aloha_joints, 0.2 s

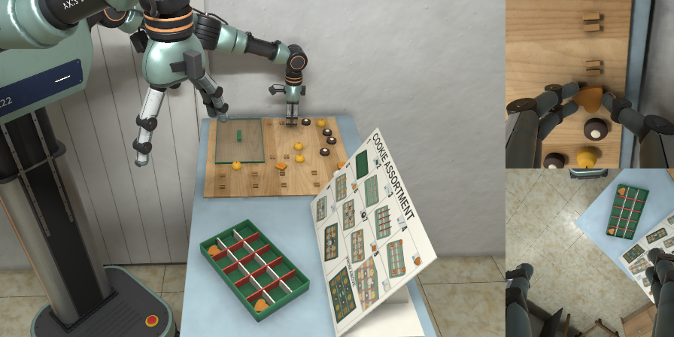R joints 110 -21 6 8 -115 -67, 623 -10 1379, 0 0 -100, 0 100 0, 126, tips 0 -75 146, 12 74 147, -12 74 147. L joints 4 62 36 70 -70 -104, 281 764 880, 0 0 -100, -59 81 0, 25, tips 0 21 145, 12 -20 147, -12 -20 147. Torso joints 831. Base. Camera 1048 -353 1741, -50 59 -63, 76 64 0
[0.061, 1.086, 0.629, 1.223, -1.221, -1.808, 0.19, 0.000, 0.021, 0.145, 0.012, -0.020, 0.147, -0.012, -0.020, 0.147, 1.915, -0.360, 0.111, 0.131, -2.002, -1.175, 1.00, 0.000, -0.075, 0.146, 0.012, 0.074, 0.147, -0.012, 0.074, 0.147, 0.831, 0.000, 0.000, 0.000]

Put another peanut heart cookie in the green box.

[-0.128, 1.188, 0.828, 1.374, -1.217, -1.650, 0.08, 0.000, 0.019, 0.145, 0.012, -0.017, 0.146, -0.012, -0.018, 0.146, 1.912, -0.359, 0.118, 0.131, -2.006, -1.175, 1.00, 0.000, -0.075, 0.146, 0.012, 0.074, 0.147, -0.012, 0.074, 0.147, 0.831, 0.000, 0.000, 0.000]
